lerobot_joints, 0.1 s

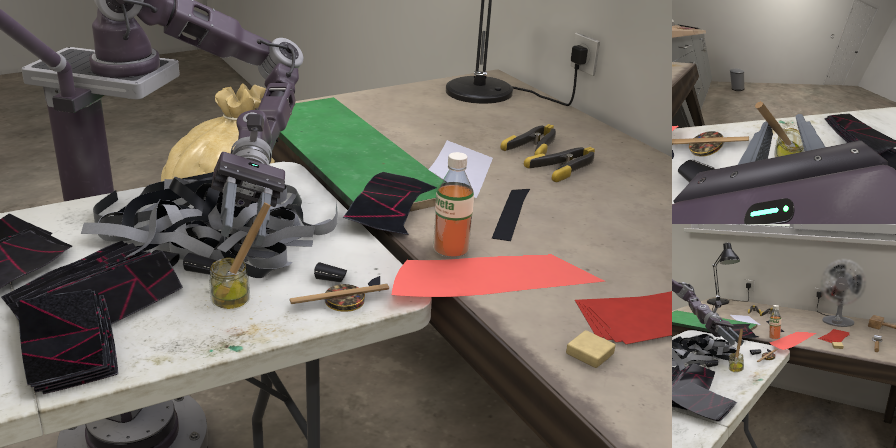R joints -42 115 -58 111 42 -12 -122, 485 -281 109, 34 -90 -28, -82 -43 37, 42. Camera 1018 -1301 742, -31 82 -48, 94 35 0
{"j1.pos": -42.4, "j2.pos": 115.2, "j3.pos": -57.6, "j4.pos": 110.9, "j5.pos": 42.4, "j6.pos": -12.3, "j7.pos": -122.1, "grip.pos": 38}

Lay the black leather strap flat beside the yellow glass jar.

{"j1.pos": -46.8, "j2.pos": 114.7, "j3.pos": -55.5, "j4.pos": 113.8, "j5.pos": 43.3, "j6.pos": -11.7, "j7.pos": -121.4, "grip.pos": 38}
